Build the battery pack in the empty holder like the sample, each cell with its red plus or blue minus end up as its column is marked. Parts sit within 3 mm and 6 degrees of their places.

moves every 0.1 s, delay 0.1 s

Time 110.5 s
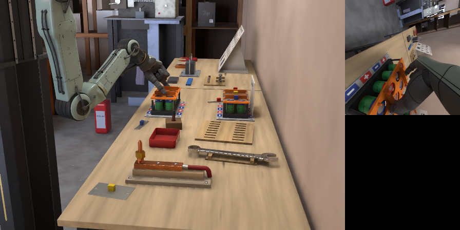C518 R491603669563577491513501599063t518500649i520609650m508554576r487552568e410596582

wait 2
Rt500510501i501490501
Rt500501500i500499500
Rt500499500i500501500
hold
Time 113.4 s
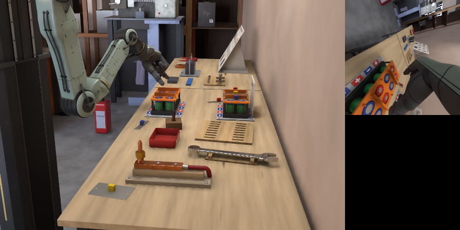C518 R491592672560580489521498598067t520498648i519614651m508552590r487548580e417594592

R547508522510523511500t500510500i500493499
R548510523511524511500t500511500i500491500
R547510522510523510500t500511500i500490500
R546511521510522510500t500511500i500490500
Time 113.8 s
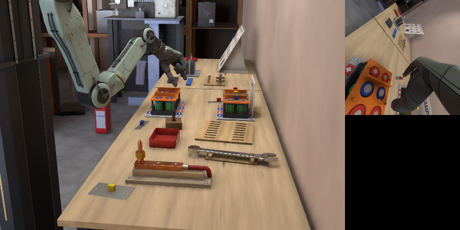C518 R514597682538591483558491581045t520513648i520602650m508552590r487548580e430588606

R543512519510521509500t500511500i500490500
R541512518509521508500t500509500i500490500
R539512517509519508500t500509500i500489500
R536512516508518508500t500498500i500499500
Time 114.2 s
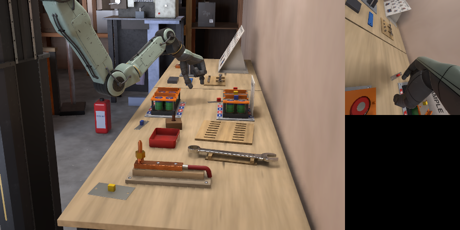C518 R529602689522597486579491560028t520524649i520591650m508552590r487548580e443578617

R534512514508517507500t500503499i500495499m500500499r500500499
R532512513507516506500t500499500i500498500m500501500r500501500
R529512512507514505500t500503500i500496500r500500501
R526512511506513505500t500503500i500497500r500500501
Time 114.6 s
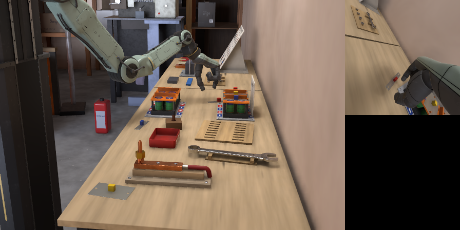C518 R545608696507600494594496535024t520526648i520586650m508553589r487549580e455568625

R521512509505511505500t500500501i500499500
R517510507504509503500t500506499i500494499m500500499r500500498
R511509505503505502500t499500500i500499500m500499500r500500499
R506507503502503501500t500501500i500499500
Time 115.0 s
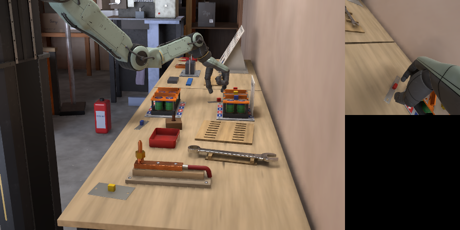C518 R552612699500600499597500523019t520530648i520582649m508553589r487548579e462558629

R502506501t501507499i501494499m500500499r500500499
R500504500t500500501i500500501m500501500r500500501
Rt500502500i500498500
R500500500t499497501i499503501m500500501
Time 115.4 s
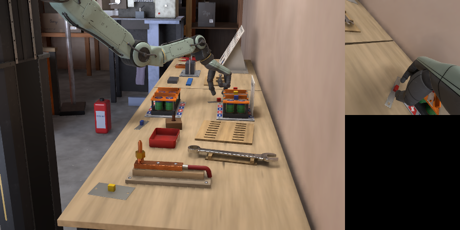C518 R553614699500600500598500521017t520531649i520581650m508553589r487548580e462558629

hold
hold
R499509501t500499500
R499516501501500499500
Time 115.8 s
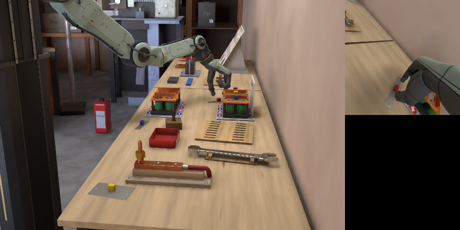C518 R553617700500600500598500521019t519530649i520582650m508552589r487548580e462558630

R500516501
R500512500
R500506500
hold
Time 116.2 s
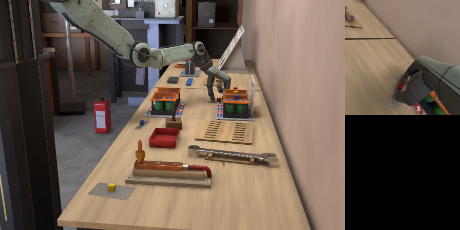C518 R553621700501600501598499521019t519530649i520582650m508552589r487548580e462558630

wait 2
Rt500505500i501495500
Rt500506500i501493500
Rt500506500i501493500
Rt500505500i500493500
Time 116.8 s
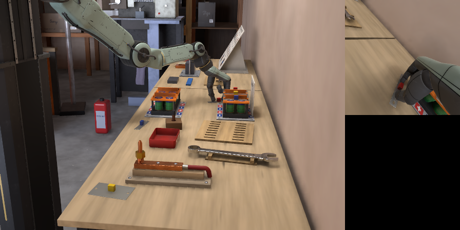C518 R553621700501600501598499521011t519534649i521577651m508552589r487548580e462558630

Rt500505500i501493500
Rt500505500i501493500
Rt500502499i500497499
Rt501506498i501493497m500500499r500500499
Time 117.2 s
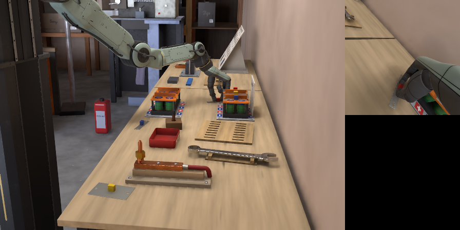C518 R553621700501600501598499521005t519538649i521571651m508552589r487548580e462558630

Rt501511497i502489496m500500496r500500496
Rt501514496i502487496
Rm500500496r500500496
Ri502487496m500500496r500500497
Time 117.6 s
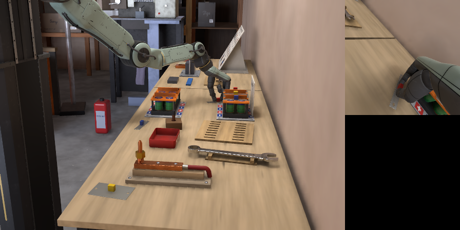C518 R553621700501600501598499521004t519539649i521571650m508552585r487548576e462558630

R499496500t502513496m500500496r500500497
R498491500m500500496r500500497
R493484501500502500500m500500496r500501497
R485477501499505500500m500500496r500501497
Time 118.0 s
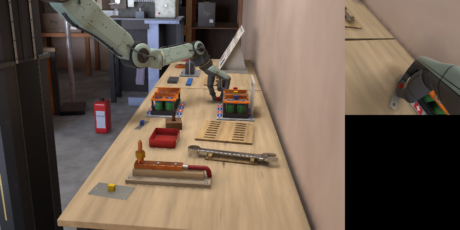C518 R553618700501600501598499520004t519539648i521571650m508553581r487549572e461559629

R474472502499507500500
R463469502500509501500m500501497r500501497
R456471498500510501500
R453476493500510501500
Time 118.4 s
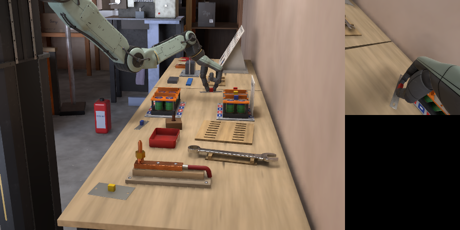C518 R540606701501600501600499509004t519539648i521571650m508553576r487550569e452566630

R450483488499509501500r499502499
R449488483499507501500
R448491480499507501500
R446493478499507501500
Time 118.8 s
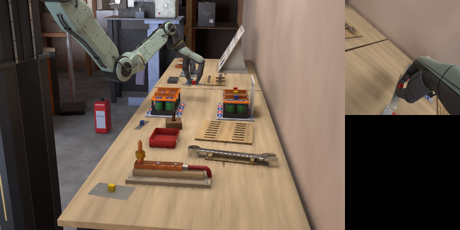C518 R518599695501600502600499497004t519539648i521571650m508554576r486552567e439576626

R451495480499506501500
R460498483499505501500
R472500488499504501500
R482502492
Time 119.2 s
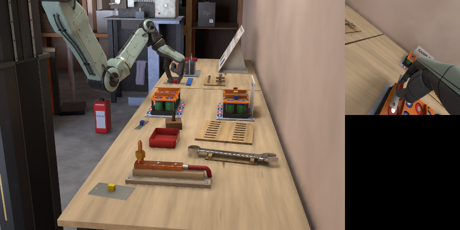C518 R497597687502600502599499487004t519539648i521571650m508554576r486552567e429582620

R489503495
R494503498499501501500
R498503499
hold
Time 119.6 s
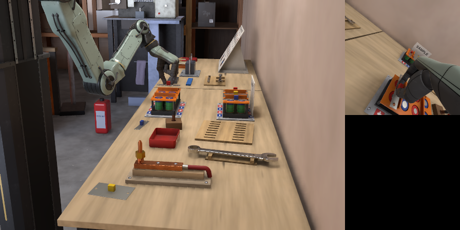C518 R494598686501600501599499486004t519539648i521571650m508554576r486552567e428583619

R500502500
hold
hold
hold
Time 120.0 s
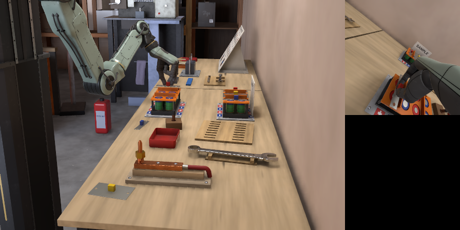C518 R494599686501600501599500486004t519539648i521571650m508554576r486552567e428583619

R500500499501501500500
R500501498503502500500
R500501498503503499500
R500502498503503499500
R500504499502502499500t503513497
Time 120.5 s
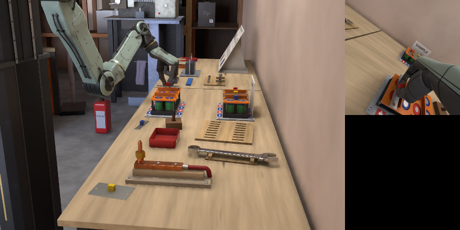C518 R494599686502600504598499483004t519539648i521571650m508554576r486552567e427584618

R500506499501501499500
R500507500
R500507500
R500504500
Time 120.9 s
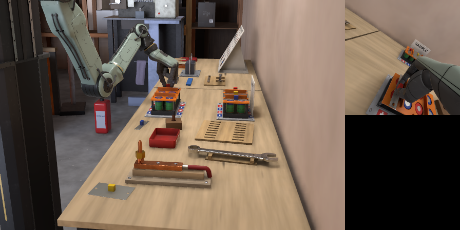C518 R494602686503600506598499481004t520539649i521571650m508554576r486552567e426585616

hold
hold
Rt501507498i501493498
Rt500499500i500499500
Ri500501500
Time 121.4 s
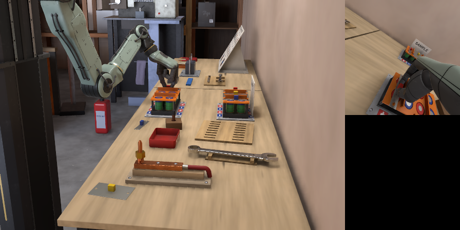C518 R494602686503600506598499481006t520538649i521571651m508554576r486552567e426585616

hold
Rt501500500i500501500
Rt501499500i500501500
Rt500495500i499505500m500500501r500500501
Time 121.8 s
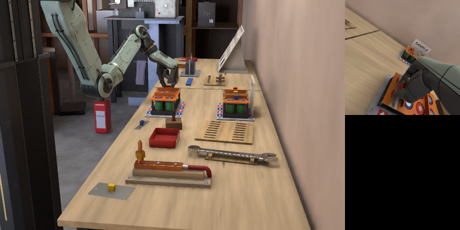C518 R494602686503600506598499481007t520537649i521573651m508554576r486552567e426585616

Rt500492500i499509499m500500502r500498505
Ri499509499m500499508r500499506
Rt500497500m500499506r500499506
Rm500497506r501499506
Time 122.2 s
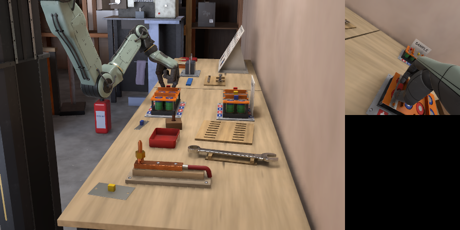C518 R494602686503600506598499481019t520529649i520582650m508553581r486551572e426585616

Rm500498505r501498505
R500496499r500498504
R500489497501498500500
R501483492501494501500m500501502
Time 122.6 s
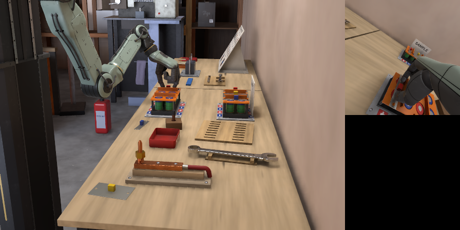C518 R494601685503600506598499482018t520529649i520583650m508550587r486548579e426585616

R501479484501488501500r500500501
R501477476501481501500
R501476468501476501500m499501502
R500479462502472502500
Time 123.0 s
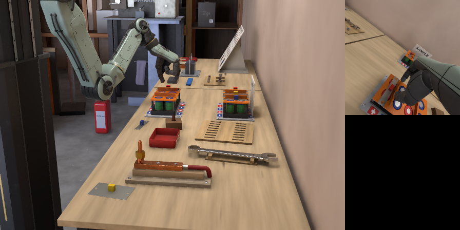C518 R494592677500600508600500504019t520529649i520583650m508551588r486548580e427588608

R497485458502469502500
R493493455502469502500
R488502454502471502500
R484511454501474502500
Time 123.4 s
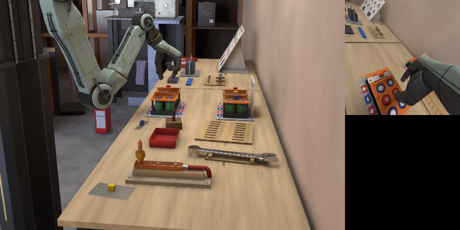C518 R491587656493599510585501553019t520529649i520583650m508552590r486548580e426592593

R481518455501476502500
R479523456501478502500
R477526457501480502500
R476528458501481502500
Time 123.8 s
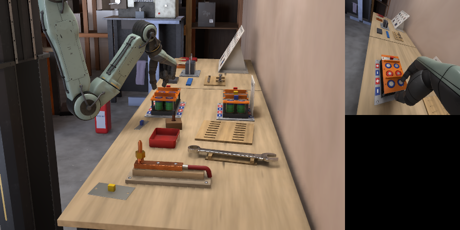C518 R482594639489599509565501576019t520529649i520583650m508552590r486548580e413596579

R477529458501481502500
R479529461500482502500
R482527467500485501500
R486522475500488501500
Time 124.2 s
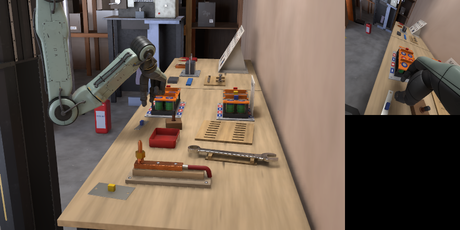C518 R472606622486599507542499591019t520529649i520583650m508552590r486548580e399596574

R491516484499492501500
R495511492
R498508497499499501500
hold
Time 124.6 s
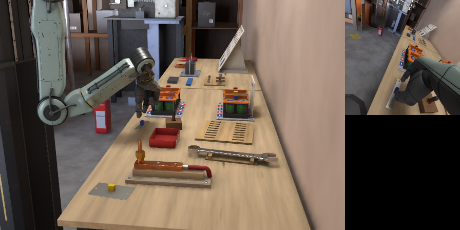C518 R468613616484599506532499595019t520529649i520583650m508552590r486548580e395596574

R501501500
hold
hold
hold
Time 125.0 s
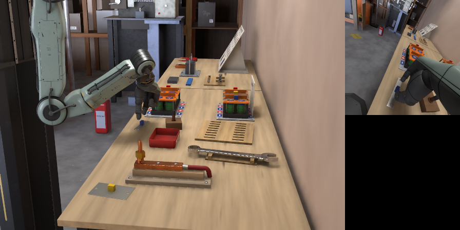C518 R468613616484599506532500595019t520529649i520583650m508552590r486548580e396596574

R500510500
R500519500
R499519500
R499514500
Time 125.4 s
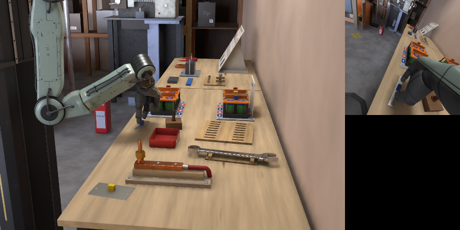C518 R468619616484598506532500595019t520529649i520583650m508552590r486548580e393596573

R499508499
hold
R500500500
hold
Rt499503499
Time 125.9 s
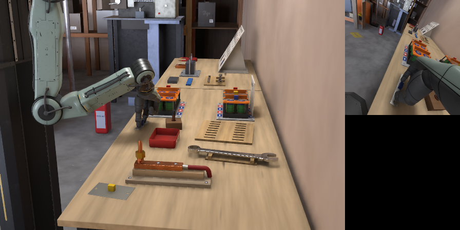C518 R468621616484599506532500595019t520530649i520583650m508552590r486548580e392596573

Rt500506499i500496500
Rt500505500
Ri500496500
Rt500503500i500496500
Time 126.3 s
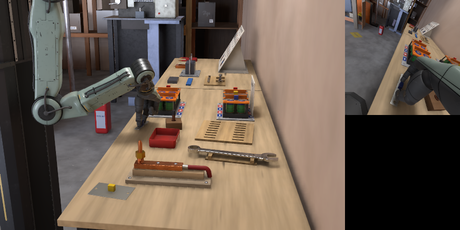C518 R468621616484599506532500595012t520535649i521580650m508552590r486548580e392596573

Rt499504500i500496500
Ri500496500
Rt500504500i501495500
Rt500504500i500495500
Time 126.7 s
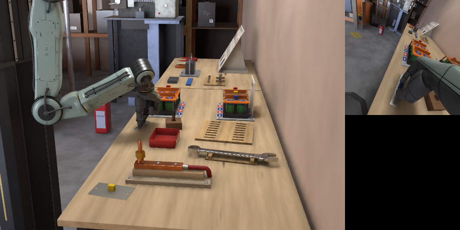C518 R468621616484599506532500595007t519538649i521576650m508552590r486548580e392596573

Rt500504500i500495500
Rt500502499i500497499m500500499
Rt501507497i501493497m500500497r500501497
Rt502512496i502489496m500500496r500500496
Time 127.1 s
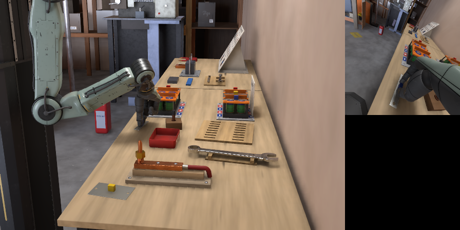C518 R468621616484599506532500595004t519540649i521573650m508552589r486548580e392596573

Rm500500496
Rt501512497m500500496r500500497
Rm500500496r500500497
R500498500m500500496r500500497
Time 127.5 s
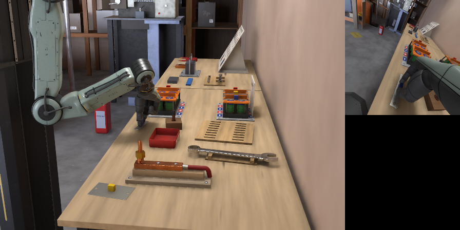C518 R468621616484599506532500595003t519541648i521573650m508553583r486549574e392596573

R501492502500502500500m500500496r500501497
R503483505500505500500m500500496r500501497
R508474511500512500500
R512468518500520500500m500501497r500501497
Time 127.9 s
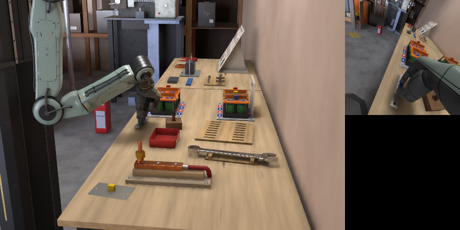C518 R469616617484599506538500592003t519541648i521573650m508553579r486549571e394596573

R514465524500526500500
R515466526501528500500
R516470527501529500500m500501499r500502498
R516475528500531500500
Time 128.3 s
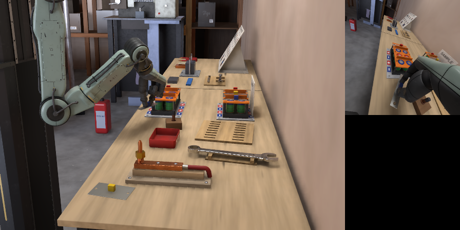C518 R476601628488599512571500571003t519541648i521573650m508554577r486551568e400596573

R515482528500531499500
R515489528501530499500
R516496528501531500500
R516501527500532500500
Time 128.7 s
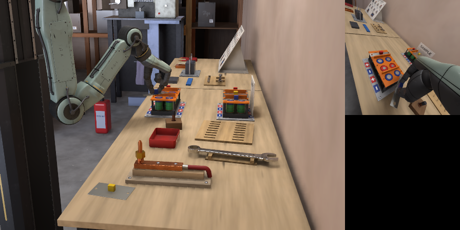C518 R483595640495598516595500531004t519541648i521573650m508554576r486552567e409596579

R513505524500527499500
R510506519500521499500
R507506513500515499500
R505505508500509500500
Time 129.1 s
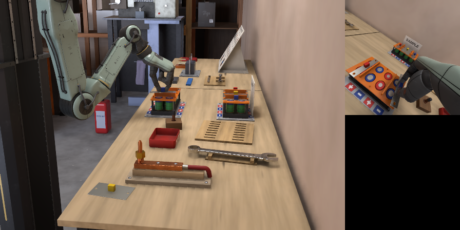C518 R489597650501599517600500494004t519541648i521573650m508554576r486552567e414595587

R502505504500505500500
R501504501
R500503500
R500502500
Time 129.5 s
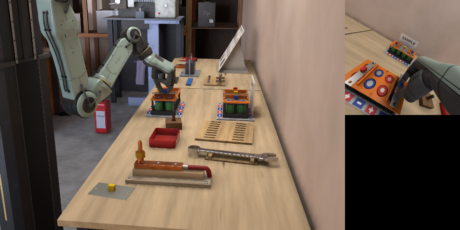C518 R490599651503599517599499487004t519541648i521573650m508554576r486552567e415595588

hold
hold
hold
R499501499500502500500
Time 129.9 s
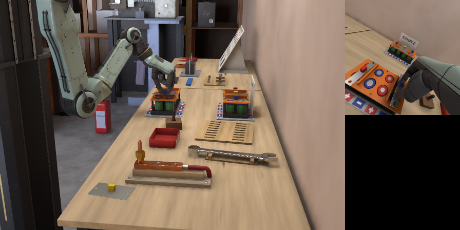C518 R490599652503599517599499487004t519541648i521573650m508554576r486552567e415595588

R498501499500504501500
R498501500500504501500
R498502500500504500500
R499504500500503500500
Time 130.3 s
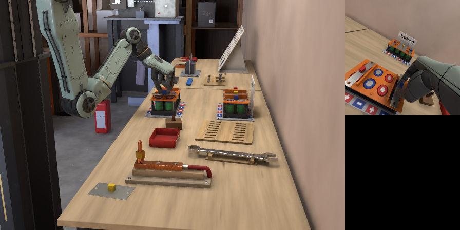C518 R489600651503599517598500481004t519541648i521573650m508554576r486552567e414595588

R499505499
R500506499
R500506500t502511497
R500504500
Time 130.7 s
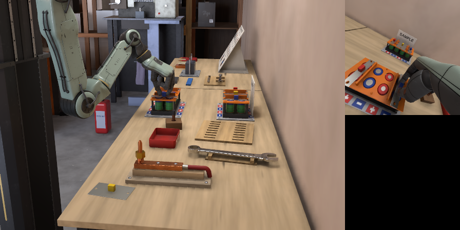C518 R489602651503599517598500480004t519541648i521573650m508554576r486552567e414595587

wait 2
Rt502508498i501492498
Rt500503499i500497499
Rt500499500i500501500
hold
Rt500499500i500501500
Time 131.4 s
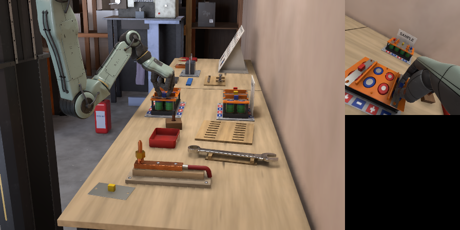C518 R489603651503599517598500480007t519539648i521575650m508554576r486552567e413595587

Rt500499500
Rt500497500i499503500
Rt500491500i499506500m500499503r500498504
Rt500490500i499507500m500499504r500498506
Rm500499509r500499506
Rt501497500m500499504r500499507
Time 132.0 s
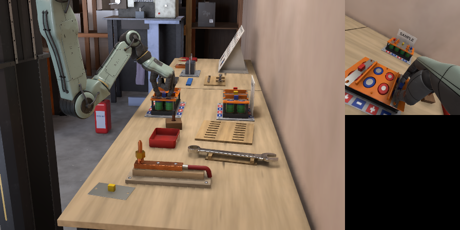C518 R489603651503599517598500480019t519529648i520582650m508553581r486550572e413595587

Rt501500500m500498505r500499506
R500499499t500501500m500499504r500498505
R502493496m500500505
R505487491500501501500m500500503
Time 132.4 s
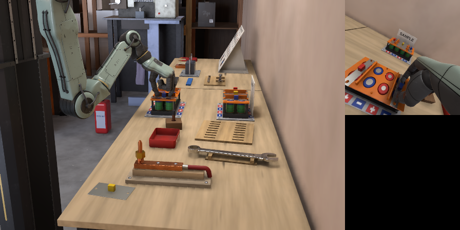C518 R489602651503599517598500480019t520529648i520583650m508551587r486548579e414595587

R514487480500503501500m500501502
R523491468500504501500
R529495459501505501500m500501501
R531498454501506500500
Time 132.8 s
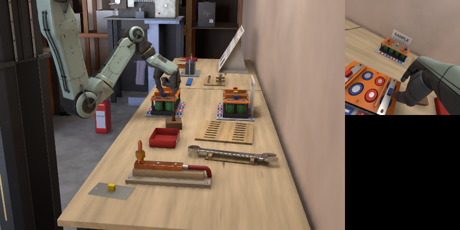C518 R498597638502598518597502475019t519530648i520583650m508552589r486548579e417595586

R531499452501506500500
R529499451500505500500
R526499449499505499500
R522498448499504499500
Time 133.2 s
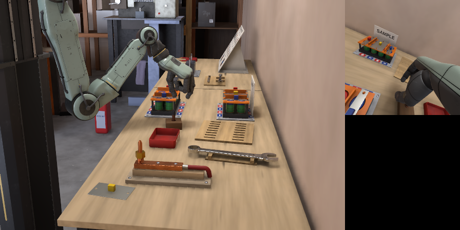C518 R509597619503598519595503468019t519530648i520583650m508552589r486548579e419595582

R519497446498504499500
R516495445497503499500
R513494444497502499500
R512494444497502499500
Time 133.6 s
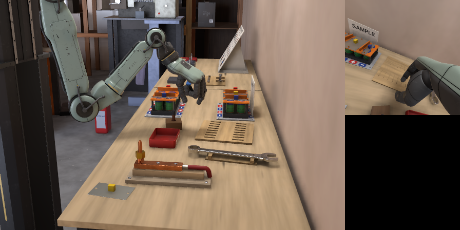C518 R517595594505598517593502464019t519530648i520583650m508552589r486548579e421595578

R510494444497502499500
R508493443496502498500
R505493443496502498500
R501493443496501499500
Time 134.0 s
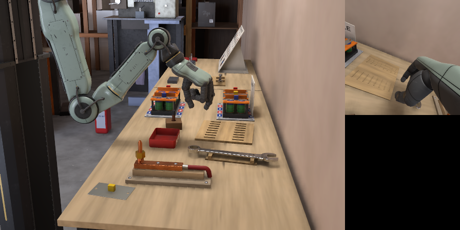C518 R520592569507599513592499462019t519530648i520583650m508552589r486548579e424594573

R498494442496501499500
R495495442496501499500
R491496443496500500500
R487496444496500500500
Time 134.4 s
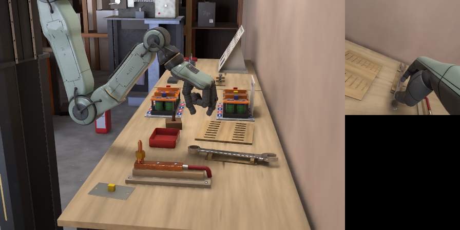C518 R518590543508599508592496461019t519530648i520583650m508552589r486548579e426594566

R483497445496500500500
R479498446495500501500
R475499448495499501500
R472500449496499501500
